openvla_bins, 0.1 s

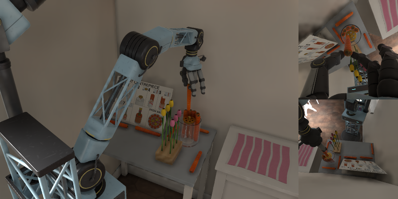R 219 -83 1462, -1 86 51, 46 46 -76, 17, tips 0 -23 175, 30 95 176, 0 17 177, -30 94 176. Base. Camera 1806, 2 -86 -51

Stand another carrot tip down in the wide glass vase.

125 126 132 123 126 132 3 128 128 128 128 128 128 128 128 128 128 128 128 128 128 128
